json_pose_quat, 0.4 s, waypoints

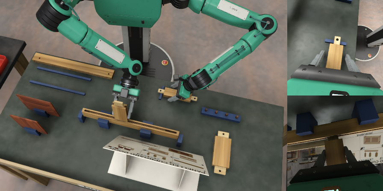R 632 34 147, 83 -14 -54, 16 99 -1, 59. L 435 253 19, -5 -56 -83, -99 13 -3, 71. Base. Camera 1111 188 1244, -47 -6 -88, -11 99 -1
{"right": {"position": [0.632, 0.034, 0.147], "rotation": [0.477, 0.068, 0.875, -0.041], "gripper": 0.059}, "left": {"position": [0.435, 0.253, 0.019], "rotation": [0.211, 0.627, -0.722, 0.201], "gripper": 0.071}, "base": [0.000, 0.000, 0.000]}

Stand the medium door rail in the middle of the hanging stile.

{"right": {"position": [0.632, 0.034, 0.121], "rotation": [0.472, 0.068, 0.878, -0.038], "gripper": 0.049}, "left": {"rotation": [0.210, 0.627, -0.722, 0.202]}, "base": [0.000, 0.000, -0.001]}
